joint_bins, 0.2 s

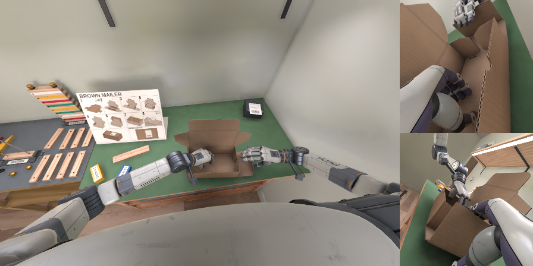R joints -2 63 -35 79 157 -69 -127, 356 -308 59, 14 66 -74, 16 72 67, 96, tips 15 -12 123, 21 106 124, 4 106 125, -12 107 121, -28 102 104. L joints 31 24 -75 99 33 -36 4, 395 -88 23, 8 -20 -98, -37 90 -21, 30, tips 15 -25 125, 21 -69 126, 4 -69 126, -12 -70 122, -28 -72 109. Torso joints 773. Base. Head -9 54. Camera 120 -11 705, 58 -9 -81, -15 -99 0

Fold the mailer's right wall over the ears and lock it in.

125 121 136 124 124 123 129 255 128 128 128 128 128 128 128 128 128 128 128 128 128 128 128 128 128 128 129 128 128 128 99 128 128 128 128 128 128 128 128 128 128 128 128 128 128 128 127 128 128 128 128 128
